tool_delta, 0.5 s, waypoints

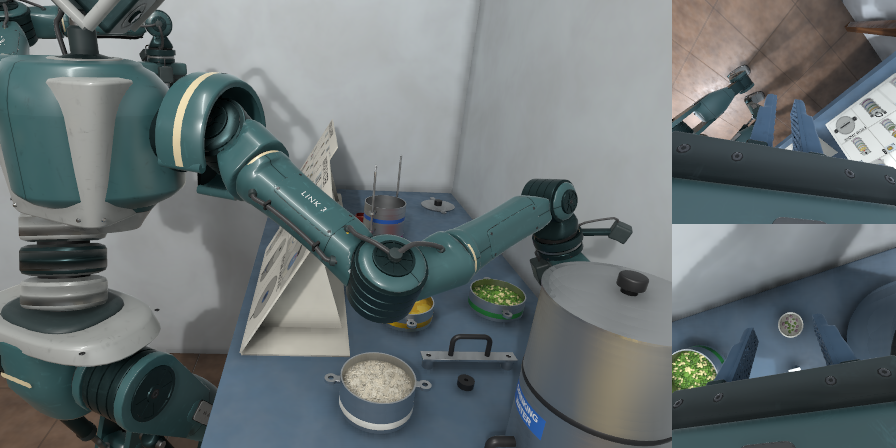R 409 397 643, 42 91 0, -4 2 -100, 62. L -429 201 1210, 0 100 0, 85 1 52, 18. Base. Camera 521, 2 38 93, 100 -5 0

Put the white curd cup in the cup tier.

R502503505492452535500 B500500500
